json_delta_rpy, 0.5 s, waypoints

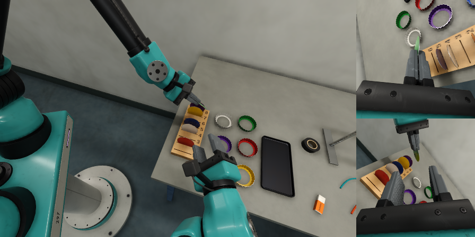R 615 -117 226, 12 98 -19, 64 7 77, 45. L 649 76 172, 73 -32 -60, -68 -38 -63, 0. Camera 480 -264 616, 18 52 -84, 97 -23 6

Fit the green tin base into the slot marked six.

{"right": {"position": {"x": 0.0, "y": -0.1, "z": 0.0}}, "left": {"position": {"x": 4.7, "y": 7.8, "z": -13.0}, "rotation": {"roll": -0.3, "pitch": 9.1, "yaw": 17.1}}}
